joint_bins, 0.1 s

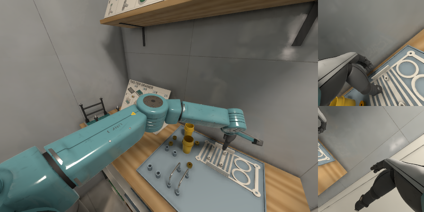R joints 41 75 -8 130 52 -76 39, 522 -375 232, 32 -11 -94, 95 2 32, 96, tips 15 -12 123, 24 105 124, 6 106 125. L joints 105 2 -103 61 63 -61 68, 676 -19 95, 2 -1 -100, -100 5 -2, 58, tips 15 -10 124, 24 -83 126, 7 -83 125. Torso joints 210. Base. Head 34 29. Camera 186 50 509, 73 48 -49, 55 -83 0

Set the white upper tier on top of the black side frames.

128 128 128 128 128 128 128 255 128 128 128 128 128 128 128 128 128 120 121 137 112 125 129 116 153 128 128 128 128 128 128 128 128 128 128 128 128 128 128 128
